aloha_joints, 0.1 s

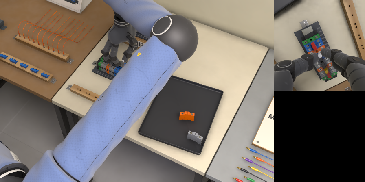R joints 116 3 -115 91 -69 31 9, 724 141 925, -10 -3 -99, -97 21 9, 16, tips 0 -12 177, 15 12 177, -15 42 178. Torso joints 574. Base. Camera 28 -706 2181, 40 44 -80, 72 -69 -2
[2.030, 0.053, -2.002, 1.595, -1.198, 0.539, 0.159, 0.10, 0.000, -0.012, 0.177, 0.015, 0.012, 0.177, -0.015, 0.042, 0.178, 0.574, 0.000, 0.000, 0.000]

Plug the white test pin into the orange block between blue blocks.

[2.018, 0.046, -2.007, 1.585, -1.191, 0.524, 0.158, 0.01, 0.000, -0.006, 0.175, 0.015, 0.003, 0.174, -0.015, 0.042, 0.178, 0.574, 0.000, 0.000, 0.000]
